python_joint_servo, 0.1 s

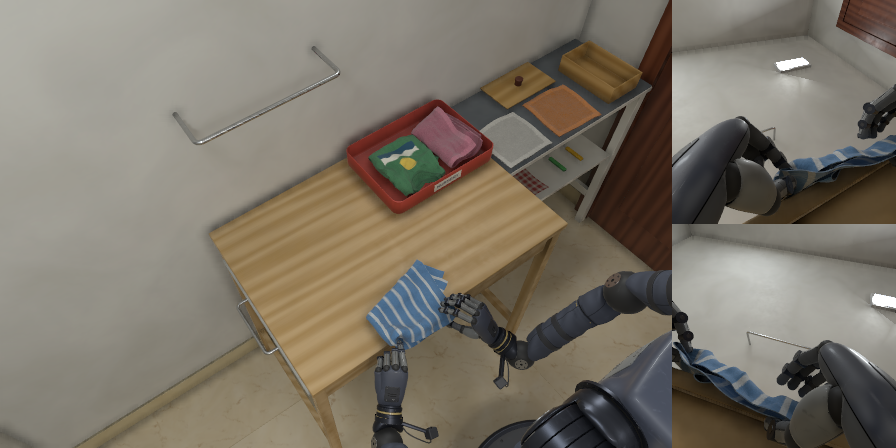R joints 36 3 -113 49 -92 -88 157, 484 86 818, 82 56 -12, 14 0 99, 38, tips 16 23 124, 21 74 125, 4 77 125, -13 75 122, -27 77 109. L joints -4 32 -23 66 4 69 22, 470 237 835, 80 -57 -18, -10 17 -98, 0, tips 15 -42 122, 16 -56 124, 7 -45 63, -10 -43 56, -22 -42 51. Torso joints 748. Base. Camera 43 551 2099, 53 -24 -81, -51 -86 -8
right.servo_j([0.620, 0.055, -1.981, 0.851, -1.611, -1.532, 2.734])
right.gripper.move(0.038)
right.move_thumb(0.016, 0.023, 0.124)
right.move_index(0.021, 0.074, 0.125)
right.move_middle(0.004, 0.077, 0.125)
right.move_ring(-0.013, 0.075, 0.122)
right.move_little(-0.027, 0.077, 0.109)
left.servo_j([-0.063, 0.553, -0.397, 1.153, 0.065, 1.211, 0.387])
left.gripper.move(0.000)
left.move_thumb(0.015, -0.042, 0.122)
left.move_index(0.016, -0.056, 0.124)
left.move_middle(0.007, -0.045, 0.063)
left.move_ring(-0.010, -0.043, 0.056)
left.move_little(-0.022, -0.042, 0.051)
torso.move(0.748)
base.move(0.000, 0.000, 0.000)

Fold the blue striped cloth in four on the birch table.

right.servo_j([0.625, 0.069, -1.980, 0.888, -1.612, -1.531, 2.711])
right.gripper.move(0.039)
right.move_thumb(0.015, 0.020, 0.125)
right.move_index(0.021, 0.073, 0.125)
right.move_middle(0.004, 0.073, 0.125)
right.move_ring(-0.013, 0.074, 0.122)
right.move_little(-0.027, 0.076, 0.109)
left.move_thumb(0.021, -0.077, 0.101)
left.move_index(0.024, -0.022, 0.102)
left.move_middle(0.007, -0.045, 0.062)
left.move_ring(-0.010, -0.043, 0.055)
